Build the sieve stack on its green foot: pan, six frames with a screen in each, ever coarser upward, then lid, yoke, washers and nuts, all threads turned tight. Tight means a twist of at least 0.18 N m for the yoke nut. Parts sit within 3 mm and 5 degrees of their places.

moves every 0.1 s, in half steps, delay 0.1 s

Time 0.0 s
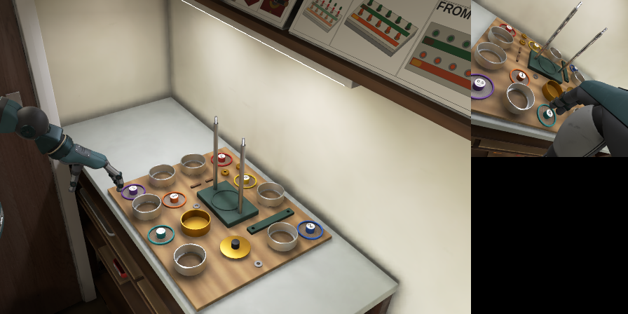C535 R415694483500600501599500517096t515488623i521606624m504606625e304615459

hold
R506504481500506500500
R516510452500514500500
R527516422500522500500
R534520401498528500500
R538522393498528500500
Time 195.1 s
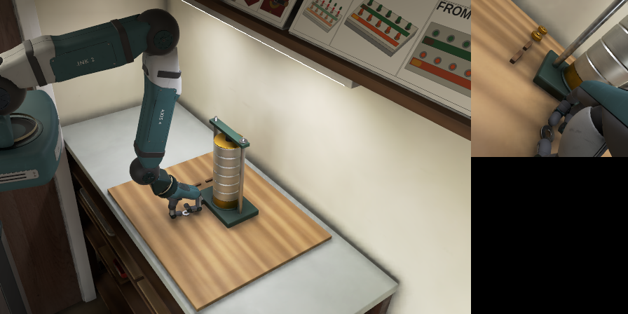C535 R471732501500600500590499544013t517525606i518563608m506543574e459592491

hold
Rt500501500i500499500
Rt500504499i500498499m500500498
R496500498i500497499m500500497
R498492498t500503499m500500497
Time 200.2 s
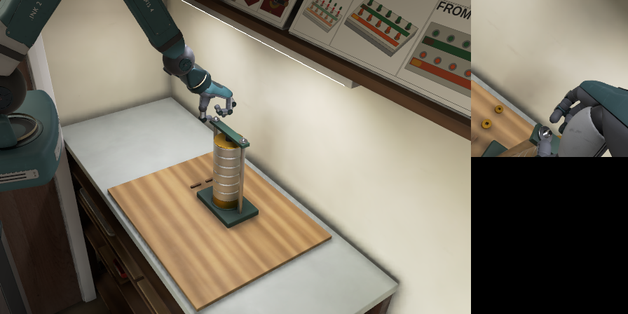C535 R491664525500600500585500552016t517525606i517569608m507543574e425539480

R500486498
hold
hold
hold
R500500500t501498504i499503506
Rt501489514i498515515
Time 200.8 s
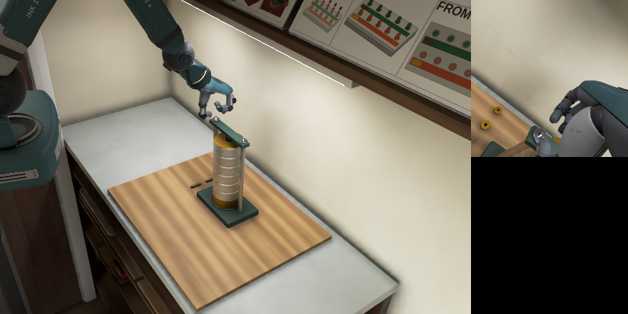C535 R491663525500600500585500552017t517525606i517569608m507544574e424538479

Rt501476517i498528516
Rt499470513i500530509
Rt498475504
Ri501508499
Rt498493498
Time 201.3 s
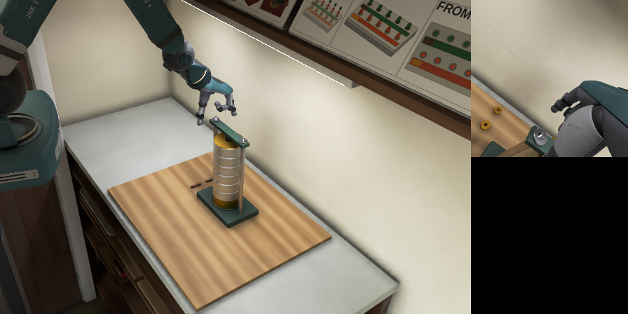C535 R491663525500600500585500552067t516492624i515604624m507544574e424538479

Rt499497499
R498502502500498500500t499509501i499495501
R488512520498490498500t500517501i500484501
R478526539496482497500i500484501
R476546555493476495500t500512500i500488500
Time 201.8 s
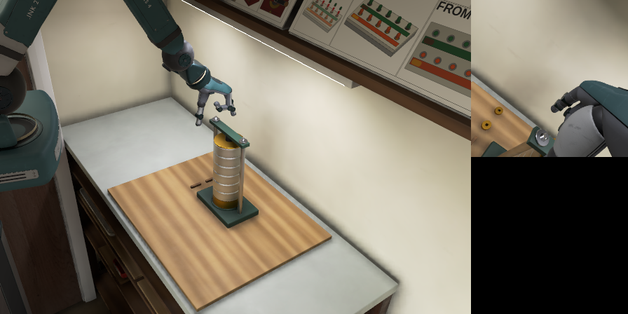C535 R489664527501600499583500556053t515500624i515594625m507544574e425540482

R481562563491472495500t500514500i500488500
R493580561491474493500t500515500i500487500
R504592554493476491500t500506500i500488500
R512596549493478491500t500503500i500495500
R515598544493480491500t500502500i500497500
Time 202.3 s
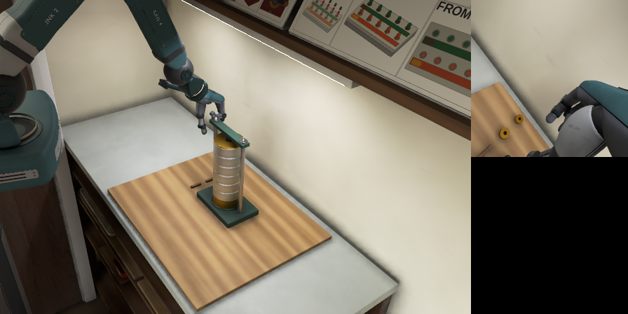C535 R488684542508599492567500574028t515517624i515575625m507544574e436556496

R519600538493482491500
R524600531495484491500t500499500
R529598521497490492500t500504499i500495499m500500499
R529594511497494492500t501500500i499500500m499500500
R523576503t500504500i500497500m500500499
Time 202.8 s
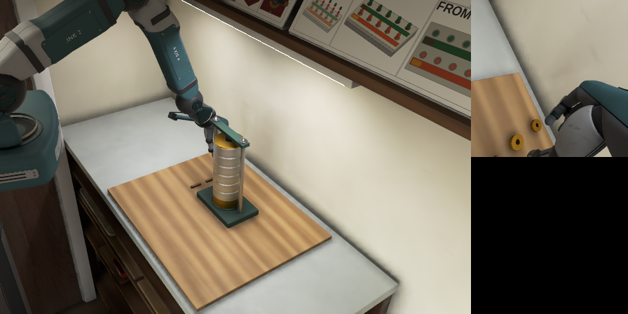C535 R494711550516598488556501583023t515519624i515572625m507544574e445581506

R514554498t500500501i500502500m500500501
R506528497
Rt500499500i500502500
R500500500
R500500500
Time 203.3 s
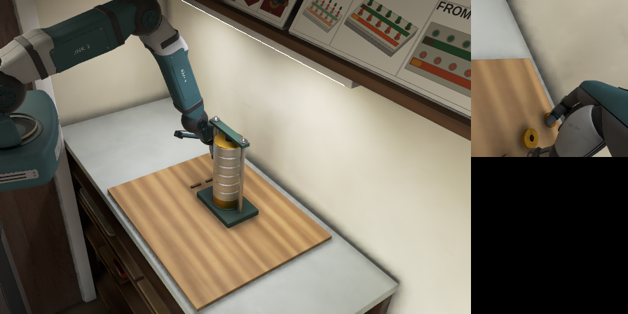C535 R497721549518598488556500583024t515520624i515574625m506543574e447588507

hold
R502506500
R502512500
R502522500502500500500
R500528500
R500524500
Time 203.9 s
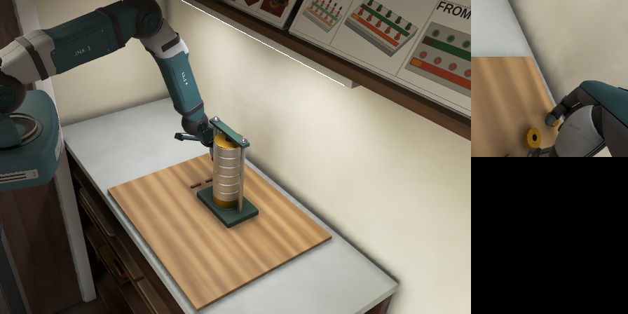C535 R497724550518598488556500583024t515519624i515574625m506543574e448592508

R500516500500500500500
R500510498
hold
hold
hold
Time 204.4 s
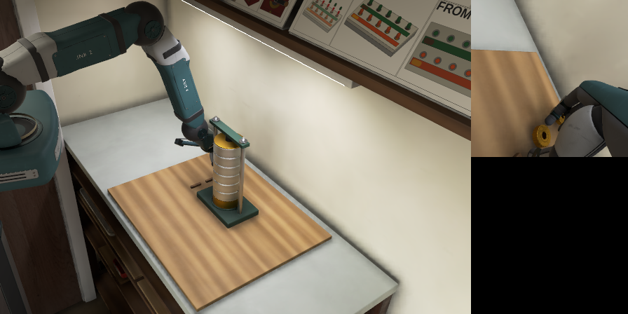C535 R497727549518598488556500583024t515520624i515574625m506543574e449594508

Rt500512500i500489500
Rt500504500i500497500
Rt500511498i501491498m500500497
R500502502t501518496i502486496
Ri502485496m500500497
Rt501511497i501490498m500500497
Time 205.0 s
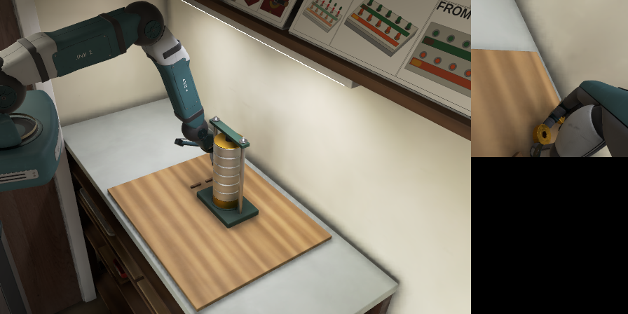C535 R497727549518598488556500583011t515528624i516565624m506544572e449594508

R498486502t501509497i500492498m500500497
R494460503t501504499i500497499m500500497
R486430500500498500500m500500497
R479406496500496498500i501496499m500500497
R479392492t501506499i501494499m500500497
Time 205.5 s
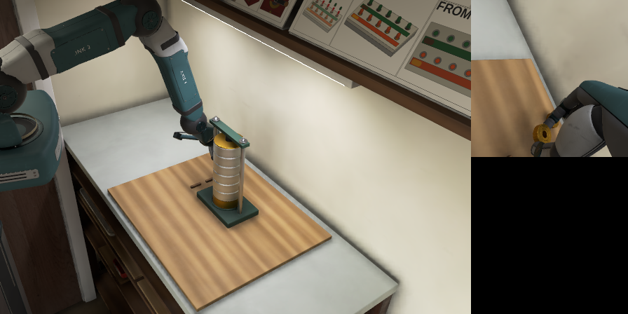C535 R495717550518598488555500583011t515528624i515566624m507544567e445581506

R482388486t501508499i501492499m500500497
R485386478500502502500t501509498i501491498
R487388471t500511497i501489497m500501498
R490388469498504502500t501512496i502488496
R492390467498504502500t501514496i502487496
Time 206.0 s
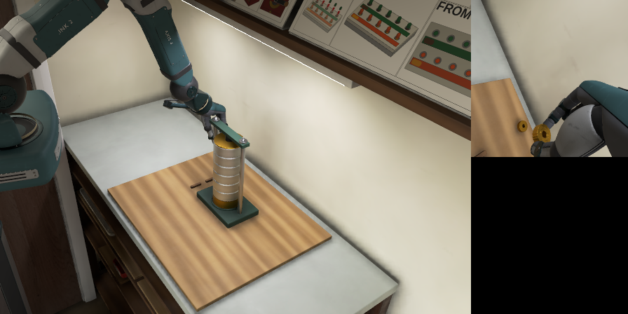C535 R491687545519598489555499583011t515529624i515565625m507544564e435555496

R493390463500506502500
R495392456500506500500
R500404450500508500500
R505422441498510502500
R509452442498512502500
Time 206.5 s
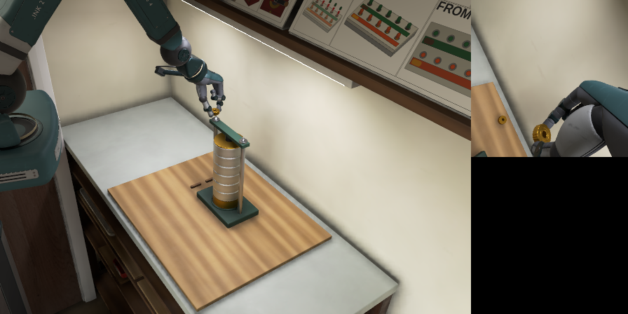C535 R489660534518598488560499580011t515529624i516564625m507545563e421537481

R508488451500510500500
R508506467500506500500t501511497i501490497
R504506483t501506499i501494499
Rt501505499i500496499
hold
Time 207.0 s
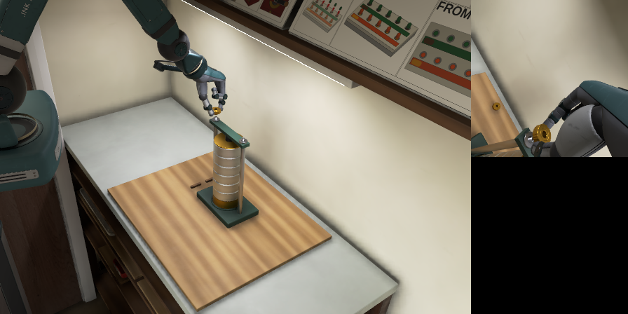C535 R490657525517598486565499576011t515528624i516565625m507545563e420536478

R502498498
Rt501506499i501494499
R502500500500500500500
hold
R502498498
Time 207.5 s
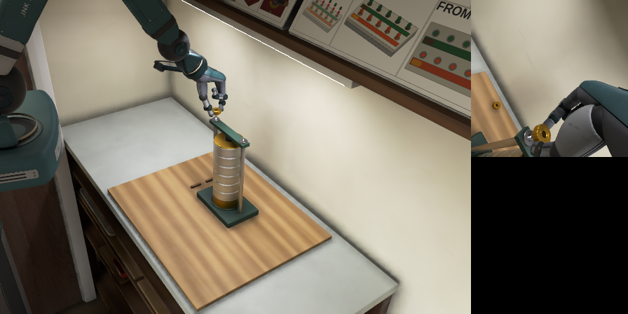C535 R490657525517598486565499576012t516528624i516565625m507545563e420536478

hold
hold
hold
R500504500
R498508500
R498510500
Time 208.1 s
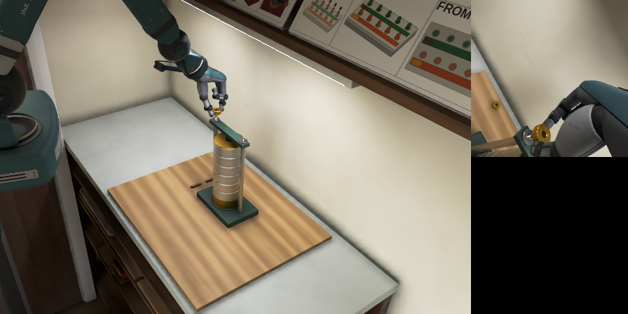C535 R491657525517598486565499576012t516528624i516565625m507545563e420536478

R500510500
R500508500
R500506500
R500504500t500507498i501494498
hold
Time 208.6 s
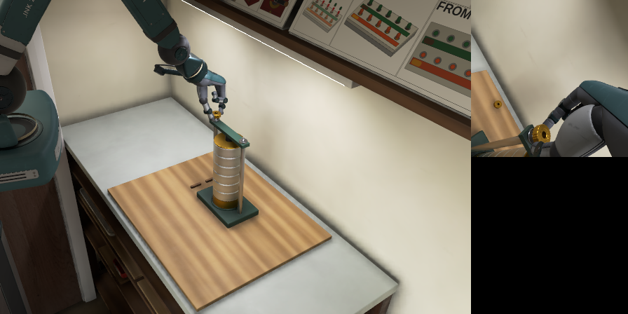C535 R490659525517598486565499576012t516528624i516565625m507545563e422537479

hold
hold
Rt500505499i500495499
Rt500502500i500498500
Rt500499500i500501500
Rt500498500i500502500
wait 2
R502500500500502502500
R502500500509516509500
R504500500516532518500t500499500m500499503
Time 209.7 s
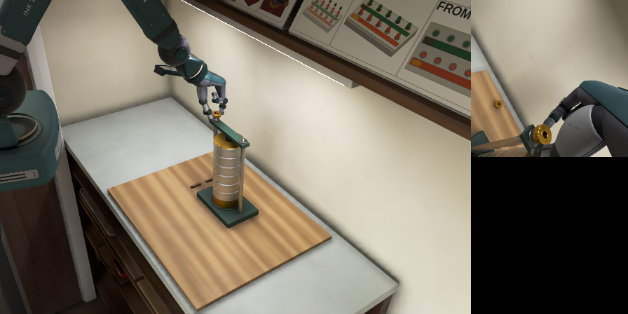C535 R490660525515598487567500575015t515526624i515567625m507545563e422537479

R504500498520540520500
R500500498522538517500
R478500503513520510500
R461500507504502503500i500501500m500500502
R478500501m500500503
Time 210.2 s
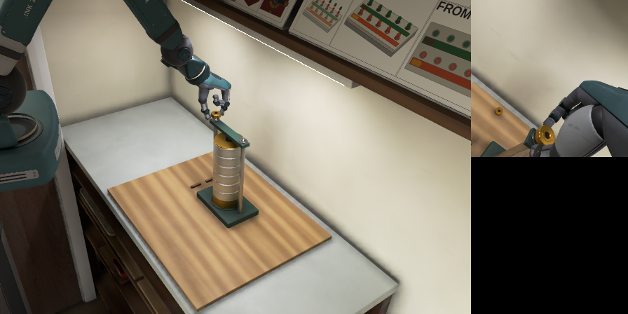C535 R488660526500600500584500554017t515525624i515570625m507544566e421536478

R505500489500502500500
R520500480500506500500i500496500
R520500469500508500500
R512500464500508500500i499494499
R508500469500506500500i500492498
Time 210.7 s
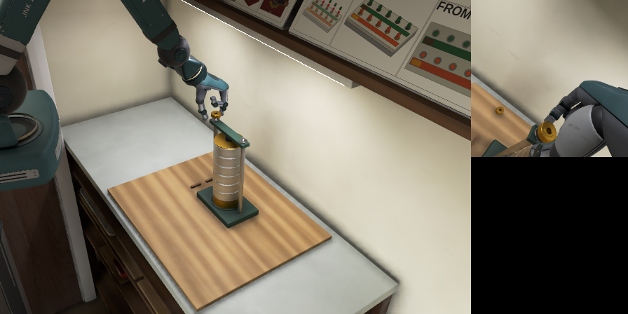C535 R489660522500600500586500551019t515525624i515574626m507544569e422536476

R530500494i501491498
R549500522i501493499
R532502530500498500500i500499500m500500502
R497502523500494500500i499503501
R478496521500492498500t503502500i500504501m500500502
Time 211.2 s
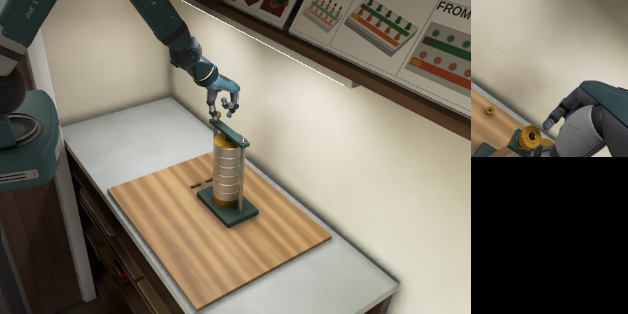C535 R495660524499600500586500550017t511522624i516565625m507544570e425538478

R479498527500492500500t506503500m500500502
R490500533500494500500t508504500i500501500
R493500529502496500500t508507500
R472500503t506510499
R453500475500498500500t502508499
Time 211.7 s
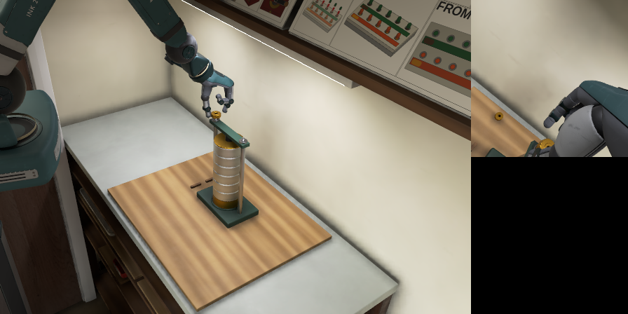C535 R491660530500600500583500555018t517523625i515569625m507543572e423538480

R470498469500500500500t499501500m500500501
R503498477500504500500t497498500m500500502
R522502479500508500500
R522502469500508500500t498498500
R512500462500508500500
